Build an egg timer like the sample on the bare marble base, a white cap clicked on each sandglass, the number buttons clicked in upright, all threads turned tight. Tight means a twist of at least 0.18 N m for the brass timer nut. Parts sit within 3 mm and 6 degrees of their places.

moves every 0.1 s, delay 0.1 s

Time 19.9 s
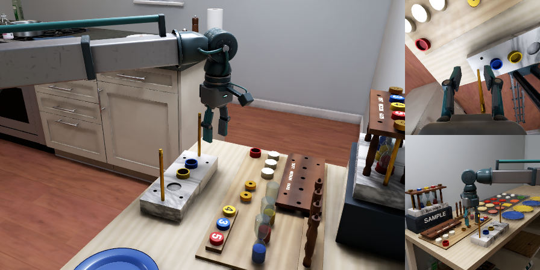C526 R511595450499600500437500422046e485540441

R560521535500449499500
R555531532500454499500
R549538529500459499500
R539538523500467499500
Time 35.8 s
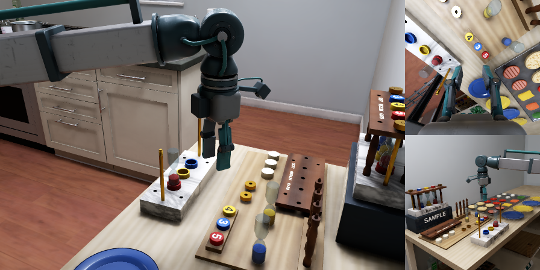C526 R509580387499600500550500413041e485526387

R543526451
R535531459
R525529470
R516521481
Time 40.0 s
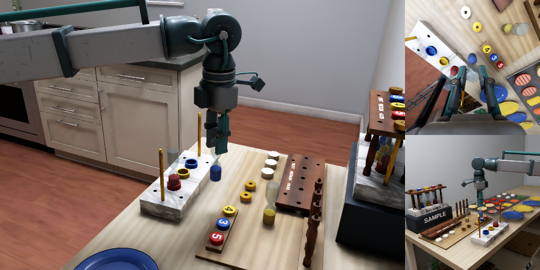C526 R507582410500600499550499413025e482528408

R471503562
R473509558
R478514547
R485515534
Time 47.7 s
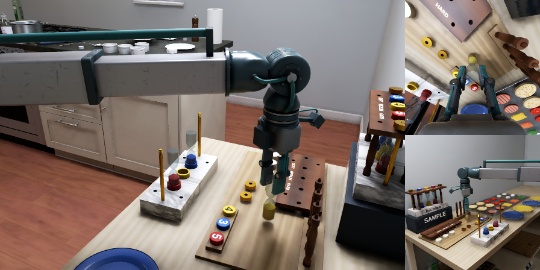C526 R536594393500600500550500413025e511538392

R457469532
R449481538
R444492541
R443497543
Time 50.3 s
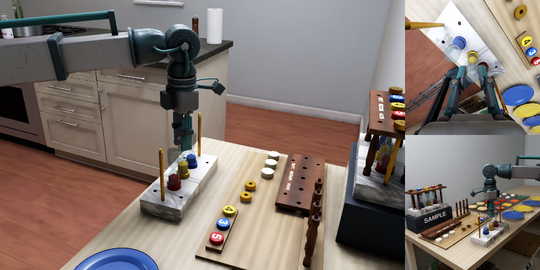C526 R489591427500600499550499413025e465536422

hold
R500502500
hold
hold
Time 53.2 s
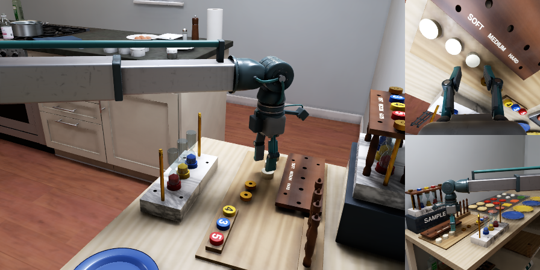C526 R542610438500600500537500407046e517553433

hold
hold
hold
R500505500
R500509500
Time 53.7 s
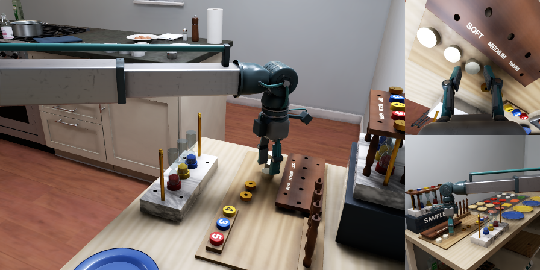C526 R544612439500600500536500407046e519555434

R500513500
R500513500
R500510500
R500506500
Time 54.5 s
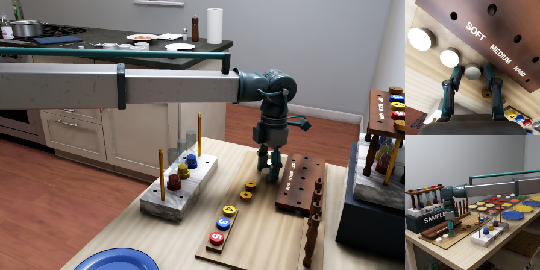C526 R544617439500600500536500407046e519559434

hold
hold
hold
hold
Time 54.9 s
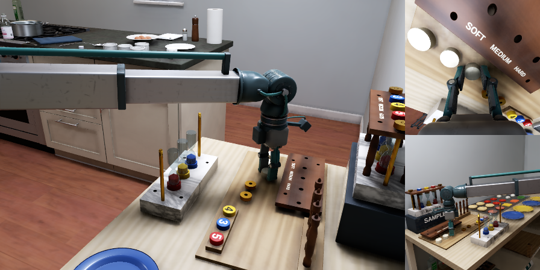C526 R544617439500600500536500407032e519559434

R500496499
R500490499
R497478500
R491463500
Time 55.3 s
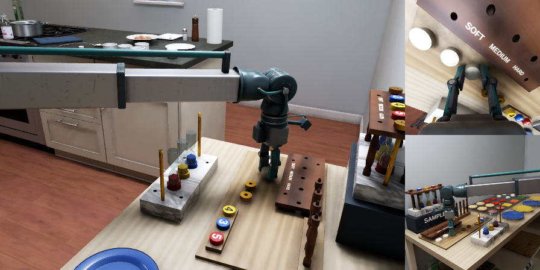C526 R544616439500600500536500407032e519558434

R482451501
R472444501
R463443501
R456445501
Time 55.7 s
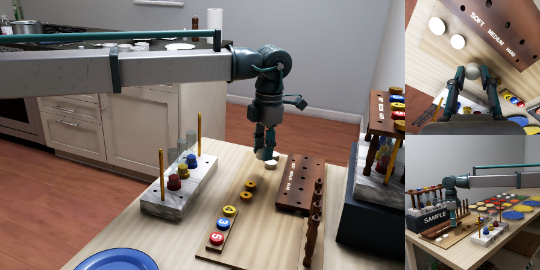C526 R538601439500600500536500407032e515546434

R450450500
R444455501
R439463501
R435472502
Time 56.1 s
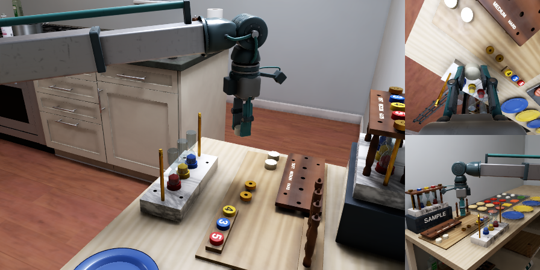C526 R522585439500600500536500407032e500532433

R434485501
R436499501
R447510501
R462514501
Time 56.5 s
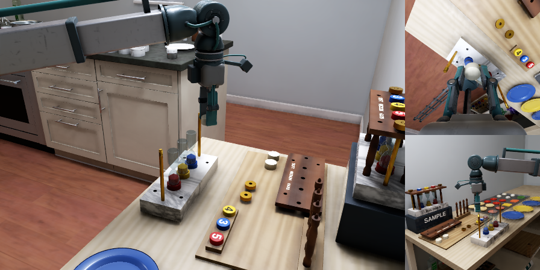C526 R501580439500600500536500407032e480526433

R477513501
hold
hold
hold
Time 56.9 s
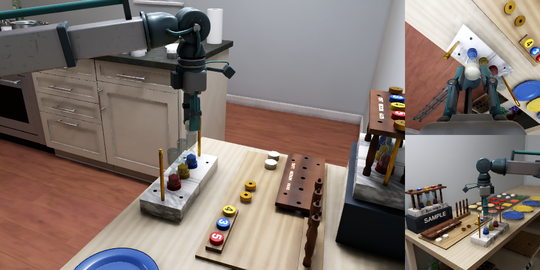C526 R494584439500600500536500407032e470530433

hold
R500502499501500499500
R500504499
R500506499
R500507500501500500500
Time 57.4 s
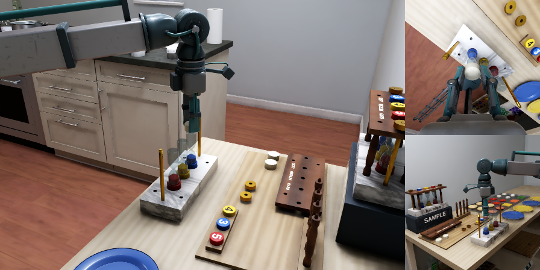C526 R493585439500600500536500407032e469530432

R500508500
R500509500
R500512500
R500514500
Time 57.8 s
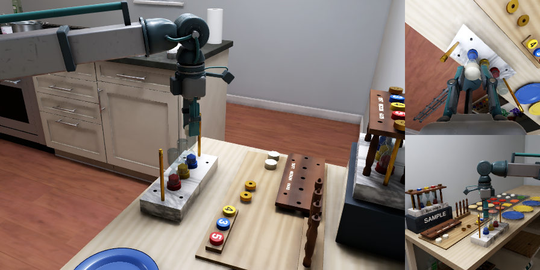C526 R493587439500600501536501407032e469532432

R500515500
R500514500
R500514500
R500512501
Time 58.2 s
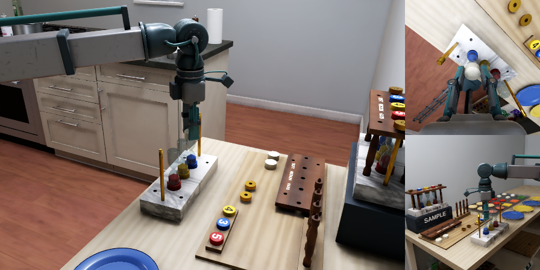C526 R493590439501600501536501407032e469535432

R501506501
R501500500
R501499500
hold
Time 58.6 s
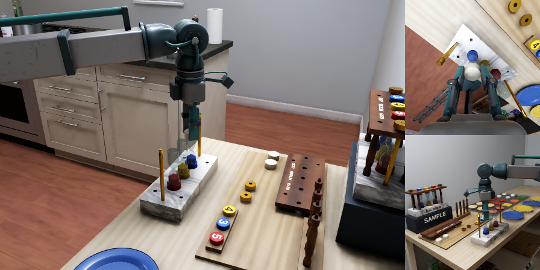C526 R493590439500600501536501407032e469535432

hold
hold
R500500500500500500511
hold
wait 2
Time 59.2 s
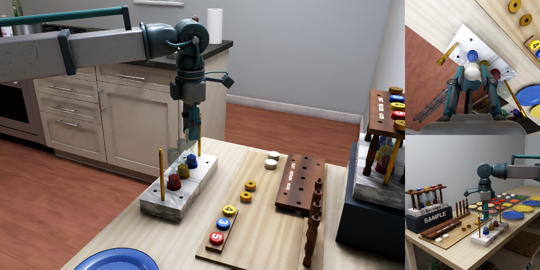C526 R493590439500600501536501407036e469535432

hold
hold
R500496500
R500489500499500499500
R500476500
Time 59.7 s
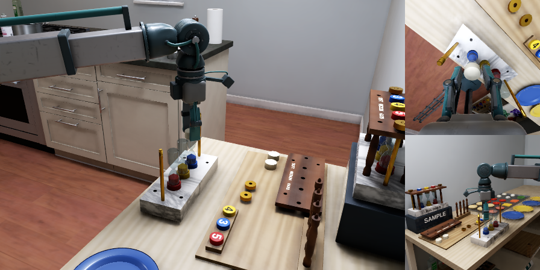C526 R493589439500600501536501407043e469535432

R501461501
R509456502
R522461504
R537478507
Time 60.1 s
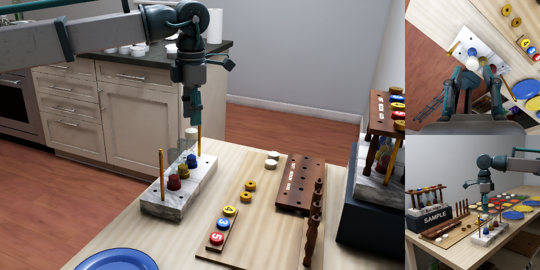C526 R495578439501600500536500407043e469526432

R552499510500500501500
R560518512500500501503
R562533513
R560543512
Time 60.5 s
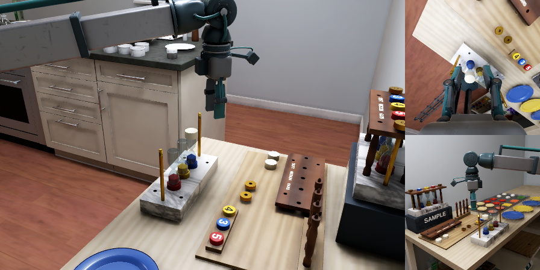C526 R510577442500600500536500407043e484523435

R557548512
R555552511
R554554511
R552553510
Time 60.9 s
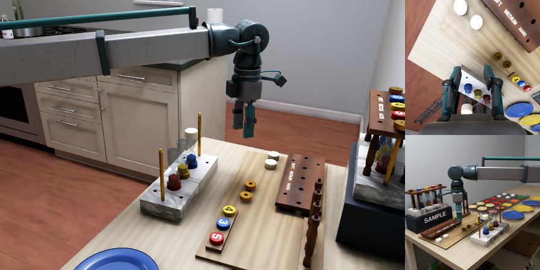C526 R529592446500600500536500407046e502535440

R550551510
R543544508
R533534507
R521522504
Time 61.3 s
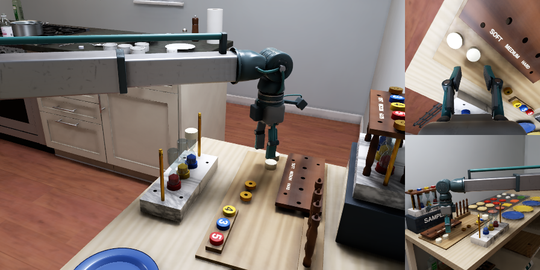C526 R544608450500600500536500407046e518550443

R511511502
hold
hold
hold
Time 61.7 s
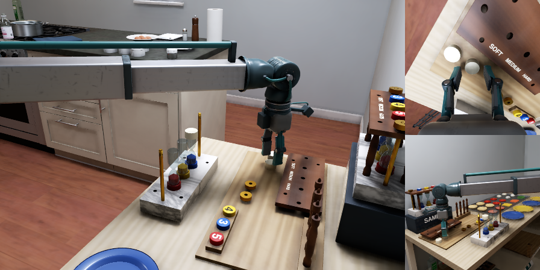C526 R548612451500600500536500407046e524555444

hold
R499505500
R499509501
R499513501
R500513501
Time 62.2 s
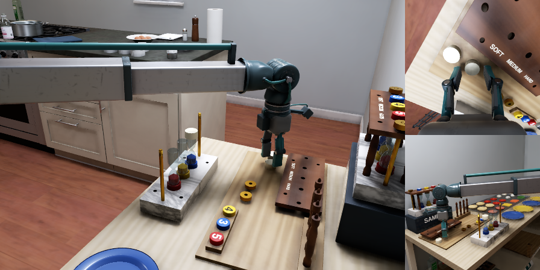C526 R548614451500600500536500407046e523556444

R500510500
R500506500
R500503500
hold
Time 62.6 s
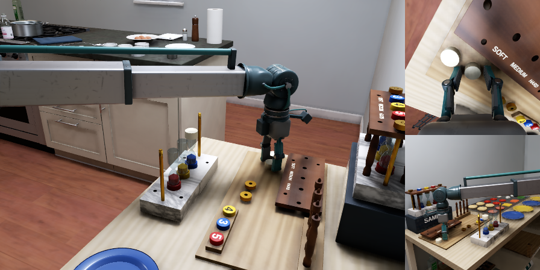C526 R548617451500600500536500407046e523559444

R500501500500501500474
R500500500
hold
hold
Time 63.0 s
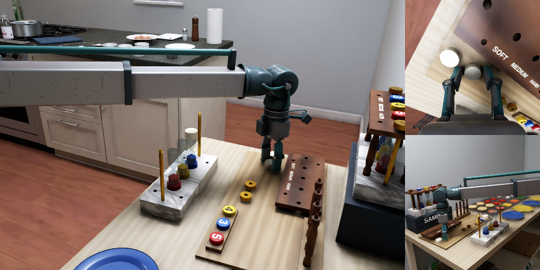C526 R548617451500600500536500407041e523559444

hold
hold
hold
hold
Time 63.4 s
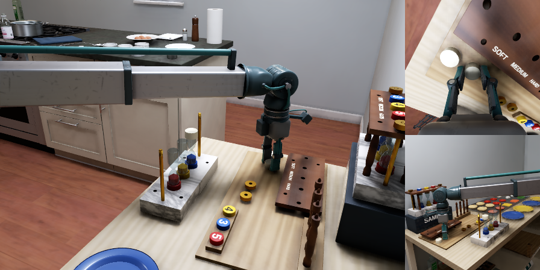C526 R548617451500600500536500407032e523559444

R500497500
R500491500
R497478498
R493463496
R485451491
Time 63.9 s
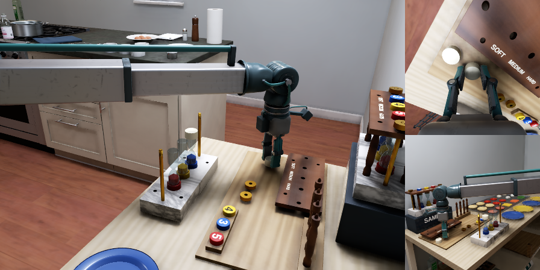C526 R547613451500600500536500407032e523557444

R476445487
R468444482
R461446479
R456450476
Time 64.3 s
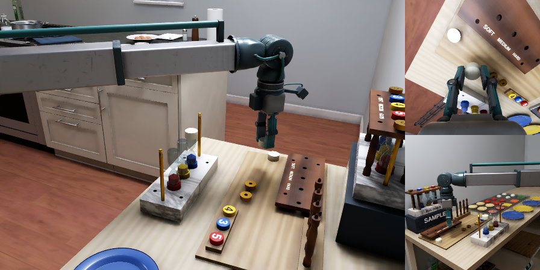C526 R540596446501600500536500407032e517542441

R452454473
R447463471
R443472469
R440482468
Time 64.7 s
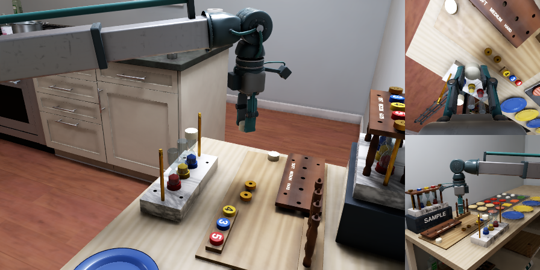C526 R525582437501600500536500407032e502529433

R438490466
R437496465
R437499465
R439503467
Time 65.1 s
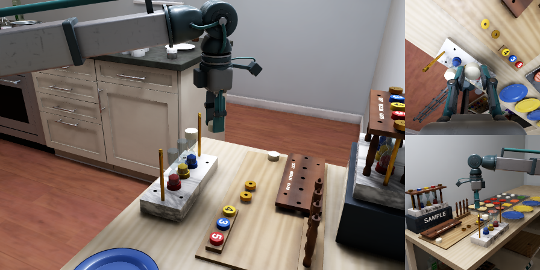C526 R505579426501600500536500407032e483525423

R444509469
R454513475
R467515482
R480513489
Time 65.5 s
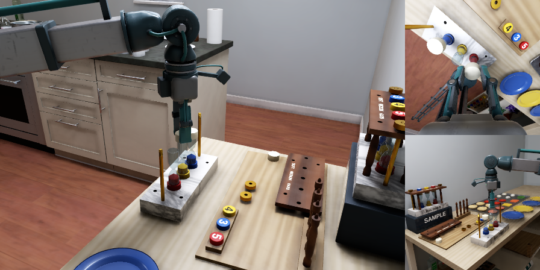C526 R488581417501600500536500407032e465527413

hold
R496504498
hold
hold
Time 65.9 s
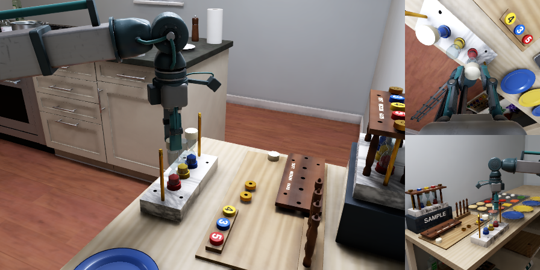C526 R484584415500600500536500407032e460530411

hold
R500502500500500501500
R500504500
R500506500499500501500
R500506500
R500508500
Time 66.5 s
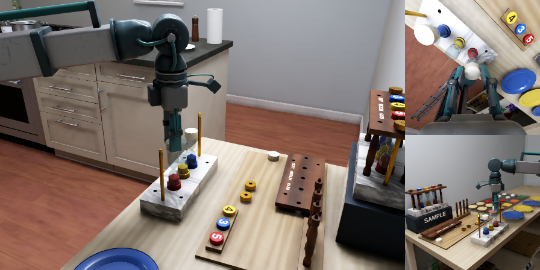C526 R484585415499600500536500407032e460531411

R500509500
R500512500
R500514500
R500515500
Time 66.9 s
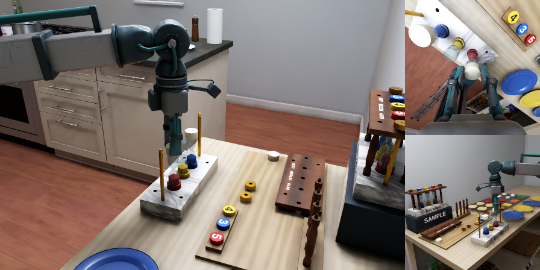C526 R484588415499600499536500407032e460534411

R500514500
R500514500
hold
R501507500
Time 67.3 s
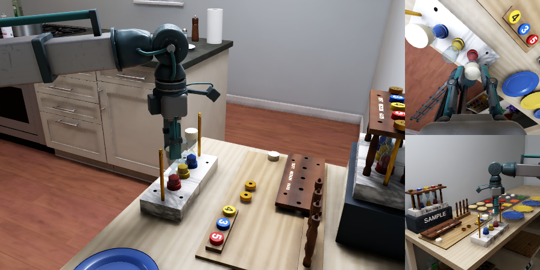C526 R484590415500600499535499407032e460535411

R501501500
R501499500
hold
hold
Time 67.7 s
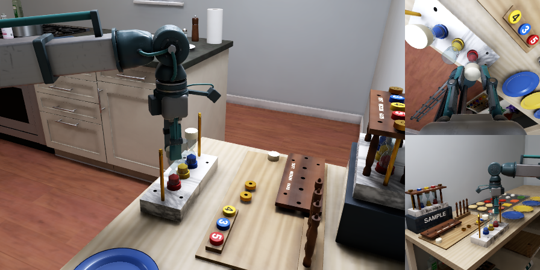C526 R484590415499600499536500407032e460535411

hold
R500500500500500500511
hold
hold
hold
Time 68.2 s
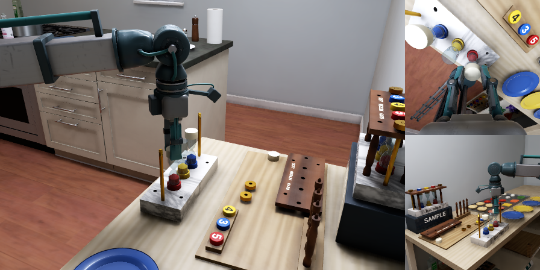C526 R484590415499600499536500407036e460535411

hold
hold
R500496500
R500491500
R500481500
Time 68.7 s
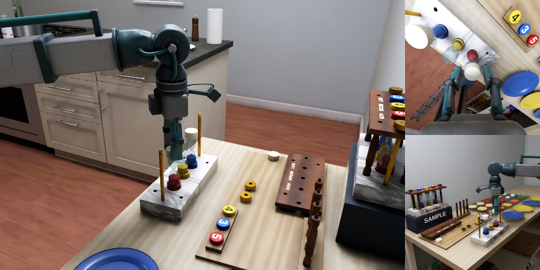C526 R484589415499600499536500407043e460535411

R500472500
R504470503
R511477508501501500500
R523486516501502500500
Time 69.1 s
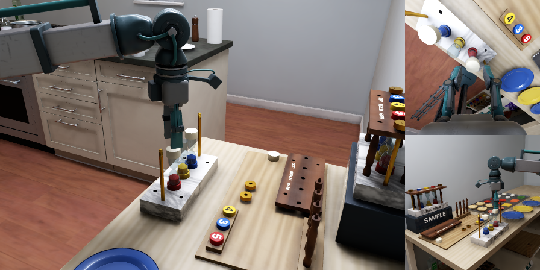C526 R485581415499600499536500407043e460529412

R537494525500503500500
R548498532500504500500
R554500537500505500500
R557500539500505500503
